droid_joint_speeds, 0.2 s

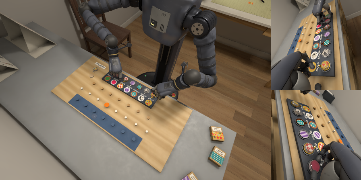R joints 71 45 -95 125 47 -51 37, 417 -50 843, 0 0 -100, 60 80 0, 14, tips 18 26 107, 18 65 108, 6 45 63, -10 43 56, -22 42 51. L joints 0 31 13 133 -116 100 154, 375 252 887, 0 -1 -100, -61 79 -1, 24, tips 16 -20 106, 16 -74 107, 6 -44 74, -10 -40 66, -22 -39 59. Torso joints 664. Base. Camera 785 421 1582, -41 -36 -84, -67 74 1

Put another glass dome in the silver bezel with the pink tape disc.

[0.00, 0.00, 0.00, 0.00, 0.00, 0.00, 0.00, 0.86, 0.006, -0.018, 0.007, -0.004, 0.027, 0.010, 0.000, 0.000, 0.000, 0.000, 0.000, 0.000, 0.000, 0.000, 0.000, 0.00, 0.00, 0.00, 0.00, 0.00, 0.00, 0.00, 0.75, 0.000, 0.000, 0.000, 0.000, 0.000, 0.000, 0.000, 0.000, 0.000, 0.000, 0.000, 0.000, 0.000, 0.000, 0.000, 0.000, 0.000, 0.000, 0.00]
